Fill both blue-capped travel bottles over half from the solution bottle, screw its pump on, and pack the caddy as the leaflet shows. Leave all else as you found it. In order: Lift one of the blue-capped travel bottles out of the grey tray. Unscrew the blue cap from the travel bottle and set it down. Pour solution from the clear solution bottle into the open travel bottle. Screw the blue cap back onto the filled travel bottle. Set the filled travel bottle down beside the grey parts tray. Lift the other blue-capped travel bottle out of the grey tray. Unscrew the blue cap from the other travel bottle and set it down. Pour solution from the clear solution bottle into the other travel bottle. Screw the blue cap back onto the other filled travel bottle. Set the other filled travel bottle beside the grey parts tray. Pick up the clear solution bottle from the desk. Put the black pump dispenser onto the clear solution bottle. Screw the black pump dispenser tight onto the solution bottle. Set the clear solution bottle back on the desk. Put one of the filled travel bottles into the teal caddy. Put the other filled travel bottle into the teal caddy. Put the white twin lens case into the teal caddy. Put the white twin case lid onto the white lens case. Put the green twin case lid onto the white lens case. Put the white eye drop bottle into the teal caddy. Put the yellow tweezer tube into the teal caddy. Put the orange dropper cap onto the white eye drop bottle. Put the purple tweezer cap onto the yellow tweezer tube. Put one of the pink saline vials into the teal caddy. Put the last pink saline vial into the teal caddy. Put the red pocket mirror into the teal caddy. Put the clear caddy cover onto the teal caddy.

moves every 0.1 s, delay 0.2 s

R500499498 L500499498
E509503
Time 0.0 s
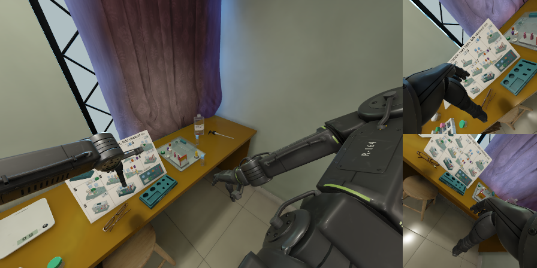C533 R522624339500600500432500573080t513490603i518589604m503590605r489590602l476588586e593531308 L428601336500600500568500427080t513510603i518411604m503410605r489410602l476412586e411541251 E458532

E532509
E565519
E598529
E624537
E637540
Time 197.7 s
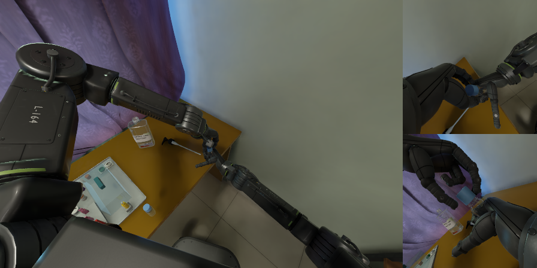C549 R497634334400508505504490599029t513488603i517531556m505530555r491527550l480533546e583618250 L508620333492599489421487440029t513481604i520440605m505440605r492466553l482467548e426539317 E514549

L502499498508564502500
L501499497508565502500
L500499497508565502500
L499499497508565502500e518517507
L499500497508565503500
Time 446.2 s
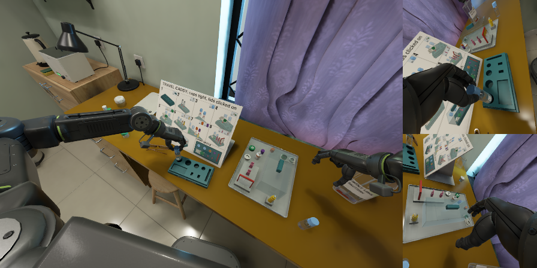C549 R596603300500600500475500597062t512502604i520577605m506576605r491534556l482533550e629555208 L474626337500600500402500480016t512476605i520448606m505447605r491464547l482465543e392563295 E514549

hold
Ll501501501
hold
hold
hold
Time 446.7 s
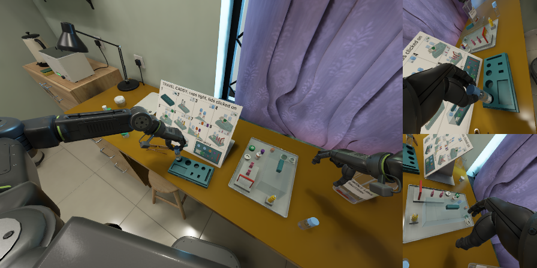C549 R596603300500600500475500597062t512502604i520577605m506576605r491534556l482533550e629555208 L474626337500600500402500480016t511476605i521447606m505447606r492464547l483467545e392563295 E514549

hold
L499504500499500498500
L499508501499500496500
hold
L500503500
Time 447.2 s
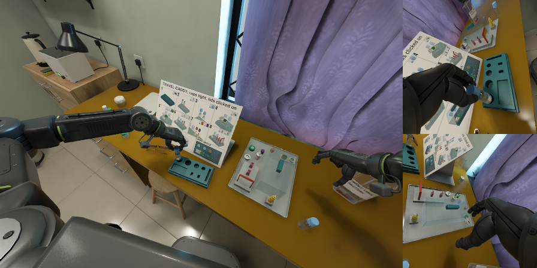C549 R596603300500600500475500597062t512502604i520577605m506576605r491534556l482533550e629555208 L474626337500600500402500480016t511476605i521447606m505447606r492464547l483467545e392563295 E514549

hold
hold
hold
hold
hold
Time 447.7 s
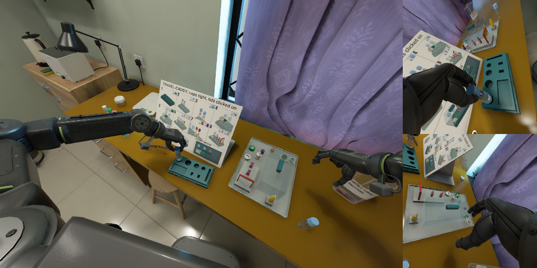C549 R596603300500600500475500597062t512502604i520577605m506576605r491534556l482533550e629555208 L474628338503600499402503480016t511476605i521447606m505447606r492464547l483467545e392564295 E514549

hold
hold
L500500499499501500500
L500501499
L500503499
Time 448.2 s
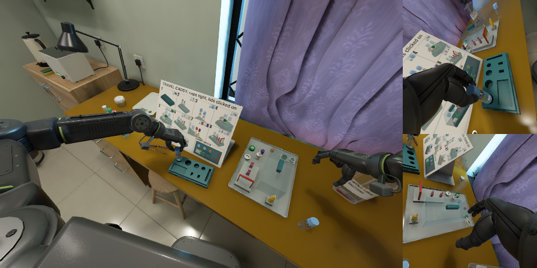C549 R596603300500600500475500597062t512502604i520577605m506576605r491534556l482533550e629555208 L474628338503600499402503480016t511476605i521447606m505447606r492464547l483467545e392564295 E514549

L500505499
L500506499
L500506499
L499507499
L499507499
